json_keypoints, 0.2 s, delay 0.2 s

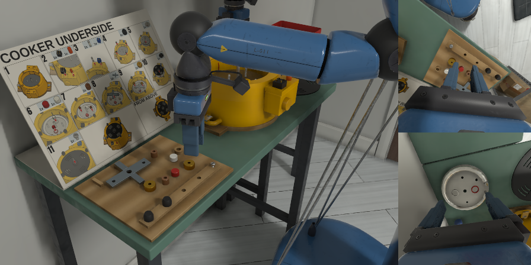R 549 -335 74, 0 0 -100, -98 21 0, 94. L 377 289 94, 0 -1 -100, -22 98 -1, 30. Base. Camera 88 841 520, 38 -75 -54, -89 -45 0
{"right": {"points": [549.0, -335.4, 194.2, 604.7, -347.0, 74.2, 493.3, -323.1, 74.2]}, "left": {"points": [376.7, 289.8, 213.6, 371.3, 313.2, 93.4, 382.2, 264.1, 93.8]}, "base": [0.0, 0.0, 0.000]}

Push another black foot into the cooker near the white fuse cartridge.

{"right": {"points": [549.2, -335.3, 194.0, 604.8, -347.0, 74.0, 493.4, -323.2, 74.1]}, "left": {"points": [387.5, 371.2, 186.9, 376.3, 393.9, 66.9, 398.2, 348.7, 66.8]}}
